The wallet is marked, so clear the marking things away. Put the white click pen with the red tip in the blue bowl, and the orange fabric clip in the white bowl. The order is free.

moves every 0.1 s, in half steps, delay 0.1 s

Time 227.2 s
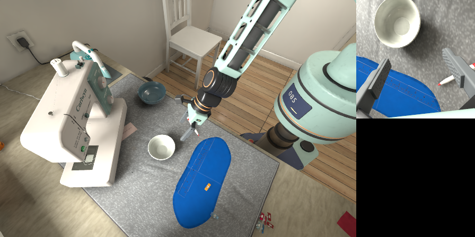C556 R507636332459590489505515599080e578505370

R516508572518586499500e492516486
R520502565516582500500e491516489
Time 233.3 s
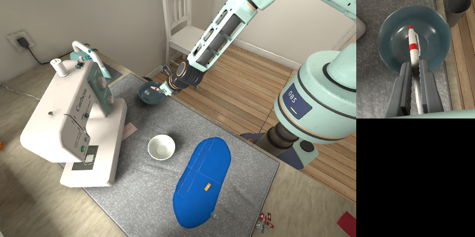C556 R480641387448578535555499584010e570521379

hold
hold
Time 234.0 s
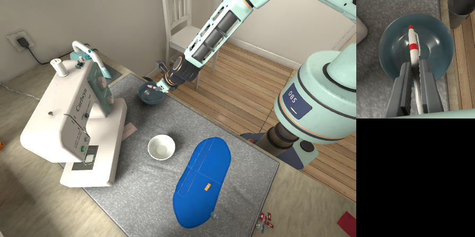C556 R477641389447579531551500586010e570523383

R485548507486500476500
R487546506487498482500
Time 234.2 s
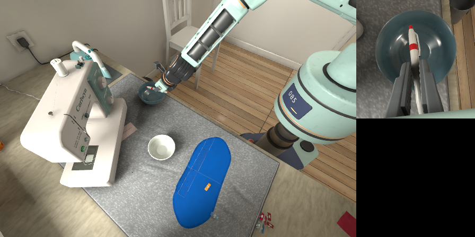C556 R476644390452583529551500586010e569526386

R493540504491498489511
R497526502
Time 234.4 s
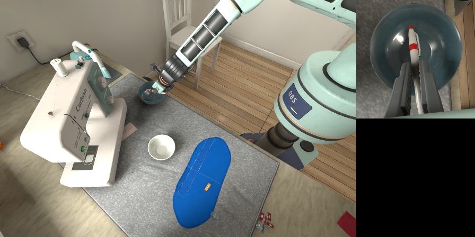C556 R475649391458587525551500586010e568533391

hold
hold
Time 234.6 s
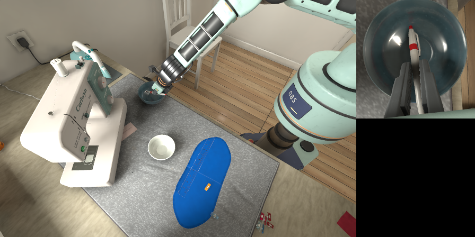C556 R474652391459588524551500586016e568536393

hold
hold
hold
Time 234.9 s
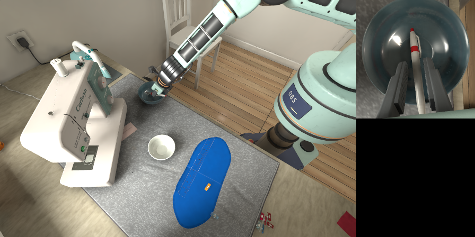C556 R474652391459588524551500586021e568536393

R503476498503500505500
R508452493506500510500
R518428473509492515500
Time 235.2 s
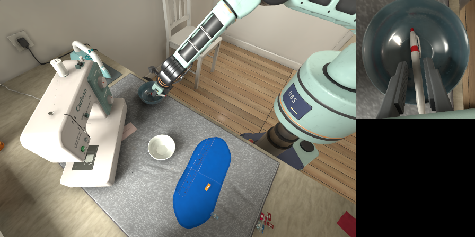C556 R474652391459588524551500586021e568536393

R531426451510482517503
R542450423509470515500
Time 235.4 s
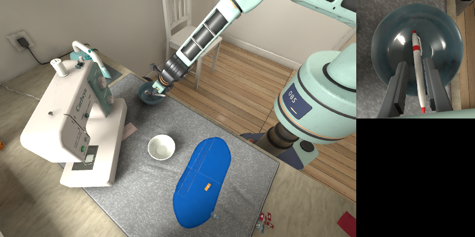C556 R475646390455585526550500587021e569529389

R552478404507462512504
R556500392502458508500
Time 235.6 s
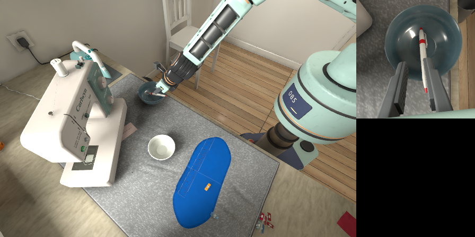C556 R478640384448582524543500590022e571520383

R556508387502456508500
R556508384501454509500
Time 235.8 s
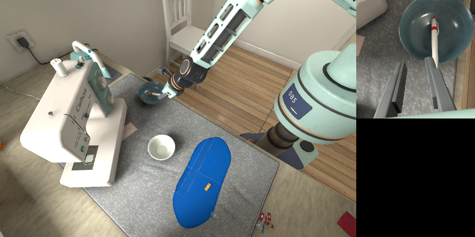C556 R483640375443580519531500595025e572516378

R556506384501454509504
R556506384501454509500
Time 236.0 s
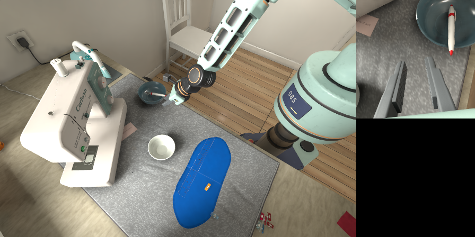C556 R488641366440579512519500598025e573515380

R557506382500454507500
R560506382498454508500
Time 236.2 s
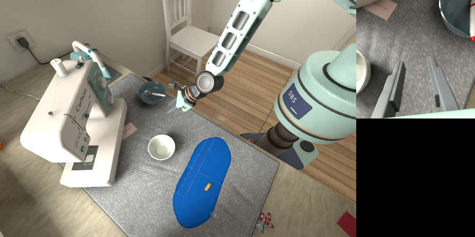C556 R493641356437577504506500600029e573515382

R560506382498454508503
R559508385498454508500
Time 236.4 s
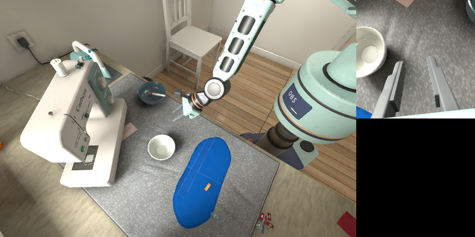C556 R498642346435576495492500600029e573516384

R561508384498454508500
R559508385496454509500
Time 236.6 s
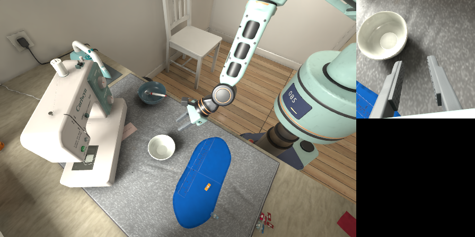C556 R503643336435574486478500598032e572518385

R562508386495456508504e488530496
R562508386495456508500e488530491
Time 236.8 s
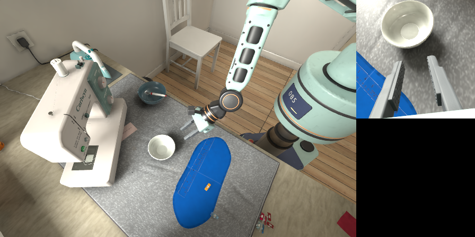C556 R508643326435572476465500594032e571520385

R564506385495454508504e487530487
R565508384495454508500
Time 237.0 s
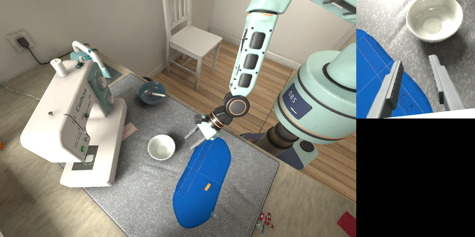C556 R513644316437571467454500589036e570523384

R566506385495454508500
R566508388494456506500
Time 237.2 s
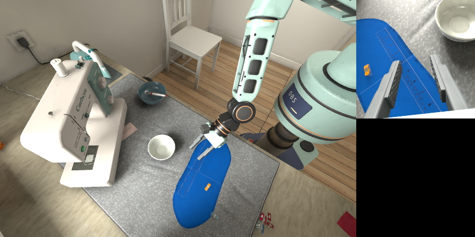C556 R519645306441569458442500581040e569525383

R561506396494458506500
R552506415493466504500
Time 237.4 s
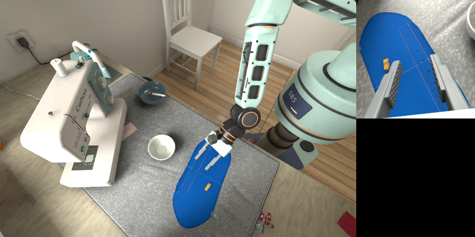C556 R525646296446567450432499573040e568529381

R539502437495474503500
R527500463
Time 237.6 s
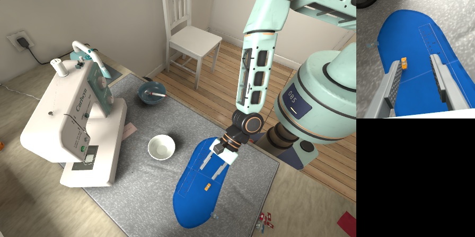C556 R529646288451565443424500565040e567532380

R511498484
R501500495500498500500
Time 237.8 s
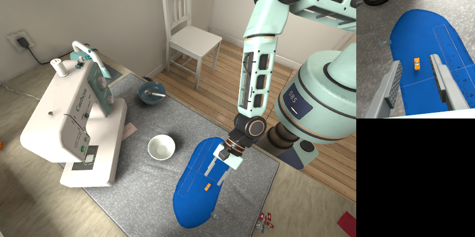C556 R533646283454564439420500560040e567534379

R498498501
hold
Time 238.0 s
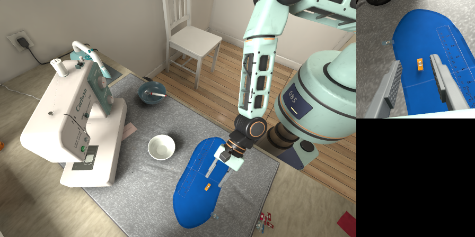C556 R533646283454564439420500560040e567534379

R498500501
R496510498500504500482e498506489
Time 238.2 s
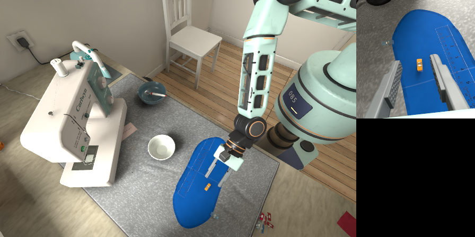C556 R533646283454564439420500560040e567534380

R489528490500508500500e494522471
R484548484500512500500
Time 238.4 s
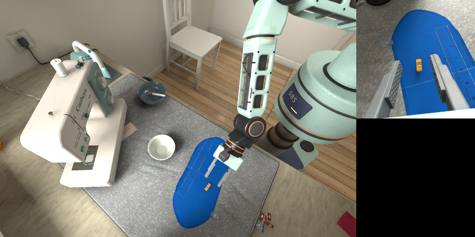C556 R532647283454564439420500560040e566534379

R480560479500514500500
R484562484500514500500
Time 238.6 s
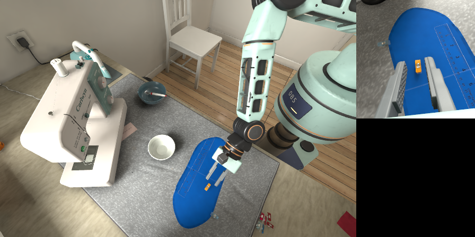C556 R531650282452564440422500562022e566537376

R488550488
R494532494
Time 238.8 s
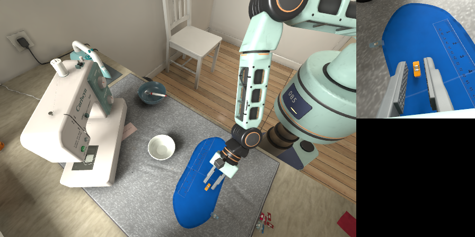C556 R529656280450565442425500566022e565542373

R499516498
hold
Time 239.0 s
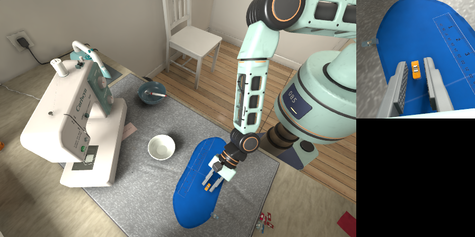C556 R528659280449564443426500567022e564546372

hold
R500500500500500500490
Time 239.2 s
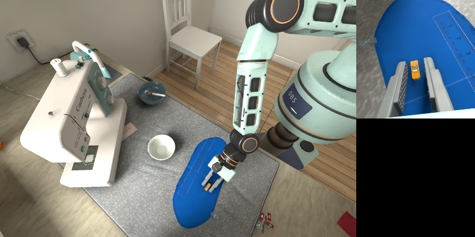C556 R528660280449564443426500567022e564547372

R500500500500500500490
R500500500500500500490
hold
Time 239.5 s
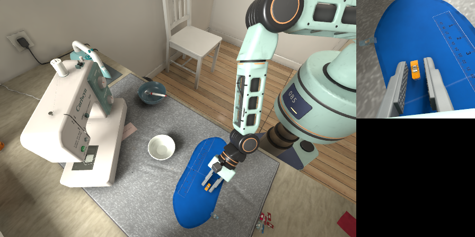C556 R528660280449564443426500567022e564547372

hold
R500498500500500500496
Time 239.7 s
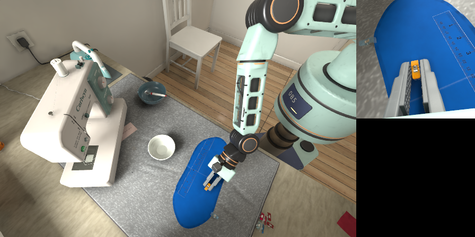C556 R528660280449564443426500567012e564547372

hold
hold
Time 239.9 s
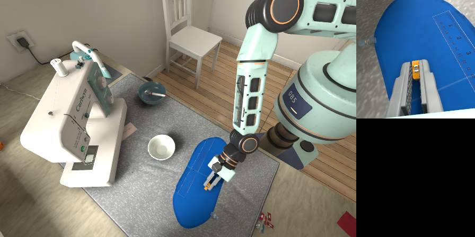C556 R528660280449564443426500567010e564547372

hold
R502500499500500500497
hold
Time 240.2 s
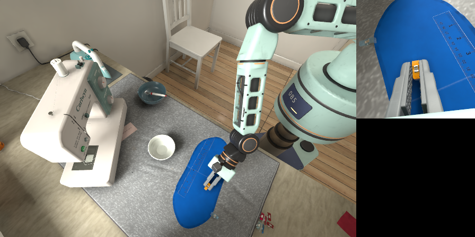C556 R528660280449564443426500567010e564547372

hold
R489476509500504500500
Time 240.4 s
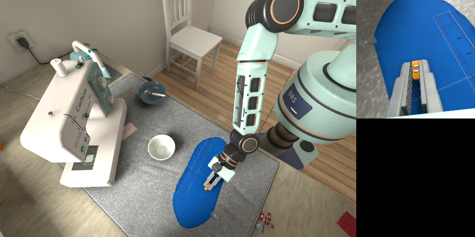C556 R528660280449564443426500567009e564547371

R476452522500508500500
R453426542500518500500
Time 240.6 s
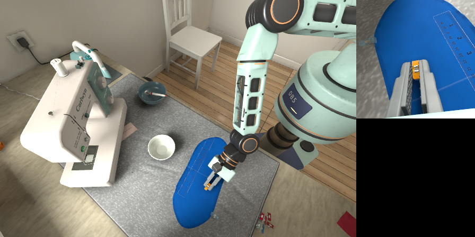C556 R528660280448564444426500567009e564546372

R434422561500524500500e515418517
R412436579502532499500e515428517
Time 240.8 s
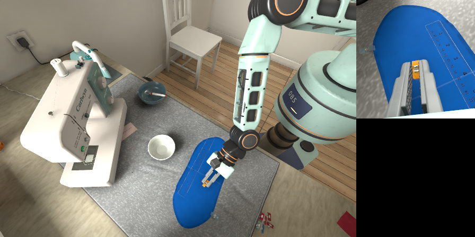C556 R525654283446564446429500570009e565541373

R400460593502536496500e512448512
R390480601502540496500
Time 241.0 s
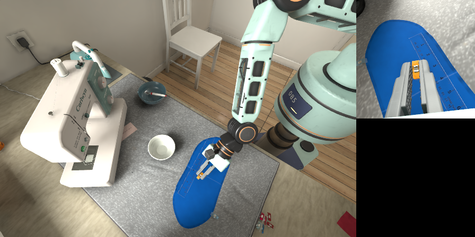C556 R518648289442565450435500576009e566534375

R388488605502542496500
R391492603502542496500
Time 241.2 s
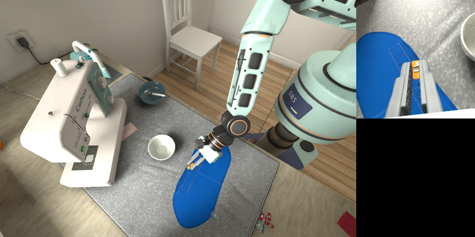C556 R509646297438566458444500583009e567531376

R397492597502540496500
R416492581502532496500
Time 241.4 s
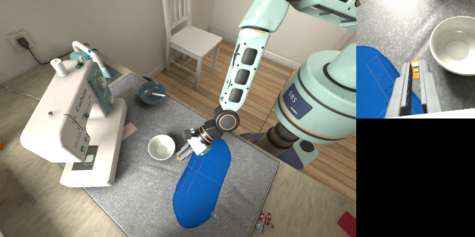C556 R499645306434567466455500589009e567530376

R437492559502524499500
R465496535502514499500
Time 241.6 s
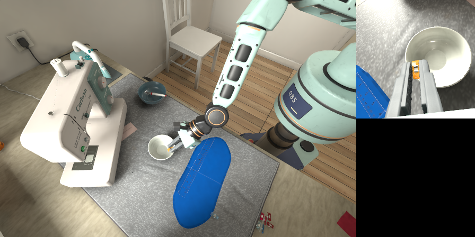C556 R489645315431568475467500594009e567529375

R484498516
hold
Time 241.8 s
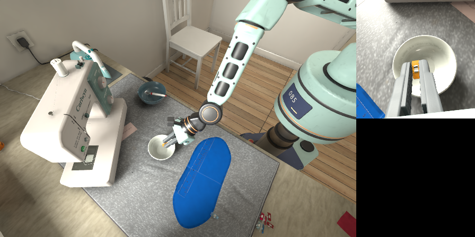C556 R487644317430568478470500595009e567529375

hold
hold
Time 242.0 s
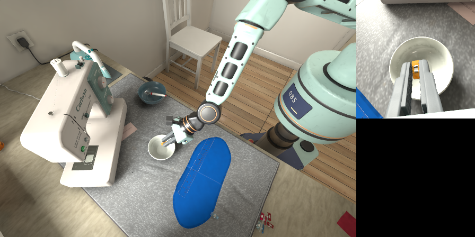C556 R486644318430568479471500596009e567529375

R496518500501500497500
R491536501501500495500
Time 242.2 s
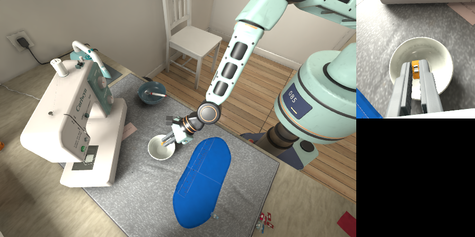C556 R486644318430568479471500596009e567529375

R485558502503500489500
R484564500503500489500
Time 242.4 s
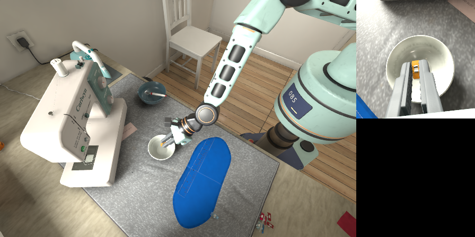C556 R485648318432570479471500596009e567531374

R488558500502500492500
R494544501502500496511
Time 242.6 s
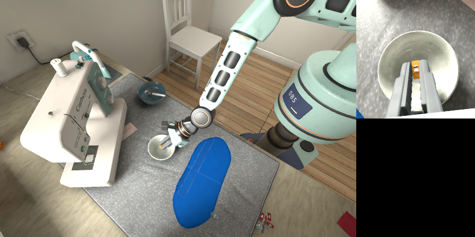C556 R484654318434572480471500596009e566534371

R498524501
hold
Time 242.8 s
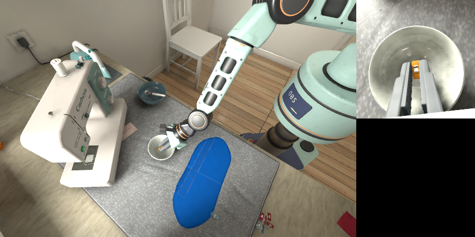C556 R483657318435573480471500596009e565538370

hold
hold
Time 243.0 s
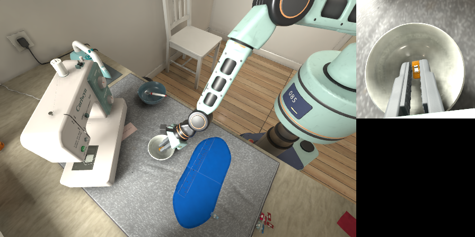C556 R483658319435573480471500596018e565539369

hold
hold
hold
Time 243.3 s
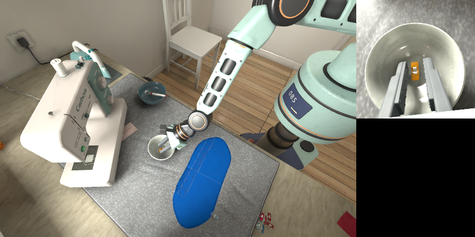C556 R483658318435573480471500596021e565539369

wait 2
R502498499
hold
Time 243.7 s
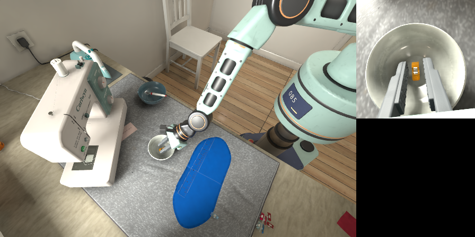C556 R483658318435573480471500596021e565539369

hold
hold
R504476500498500504500e503482505
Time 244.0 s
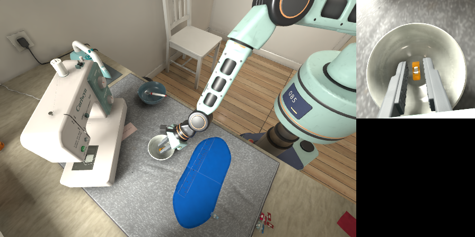C556 R483658318435573480471500596021e565539369

R508450502497500507510e508462521
R518416506496500512500e513440537
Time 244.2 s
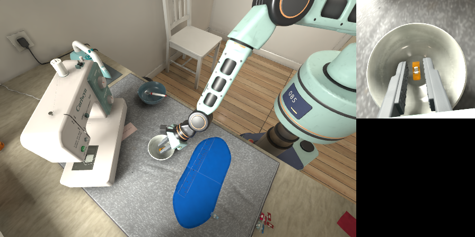C556 R483657318435573480471500596021e565539369

R530398510495500515540
R545394513495500515539
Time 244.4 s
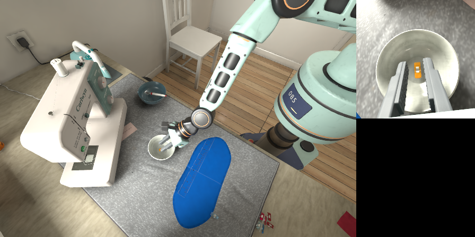C556 R484651318432571479471500596025e566534372

R556402515496500512534
R554424516498500508500
